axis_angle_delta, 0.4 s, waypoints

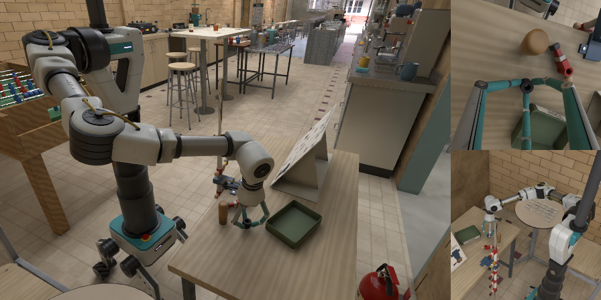R 600 1 28, -12 18 -98, 21 97 15, 24, tips 0 -17 197, 16 10 199, -16 10 198. Base. Camera 871 -547 661, -48 72 -50, 83 56 2

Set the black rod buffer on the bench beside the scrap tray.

position: 0.0 0.0 -1.1; rotation: -0.04 -0.99 -0.13 0.2; gripper: 2.7; thumb: 0.0 -0.2 0.0; index: 0.1 0.1 0.0; middle: -0.1 0.0 0.0
base: 0.0 0.0 0.0
